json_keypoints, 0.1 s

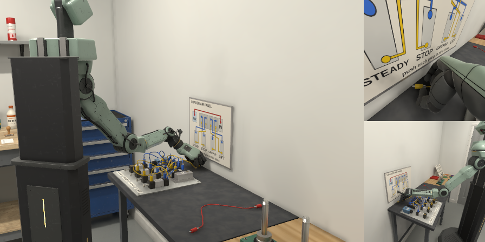R 741 -367 9, 46 -17 -87, -35 -94 0, 12, tips 22 34 129, 23 79 131, 8 52 89, -14 48 80. Base. Camera -1187 -768 651, 95 24 -19, 25 -97 0
{"arm": {"points": [686.0, -346.2, 113.7, 746.2, -351.7, 8.8, 735.0, -381.9, 8.9], "thumb": [22.3, 34.0, 128.8], "index": [23.1, 78.8, 130.7], "middle": [8.0, 52.0, 89.1], "ring": [-13.7, 48.4, 79.6]}, "base": [0.0, 0.0, 0.000]}

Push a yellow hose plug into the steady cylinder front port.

{"arm": {"points": [693.4, -350.4, 102.6, 753.3, -357.2, -2.3, 742.4, -385.7, -2.2], "thumb": [22.3, 36.0, 128.8], "index": [23.1, 76.8, 130.7], "middle": [8.0, 52.1, 89.3], "ring": [-13.7, 48.2, 79.4]}, "base": [0.1, 0.1, 0.000]}
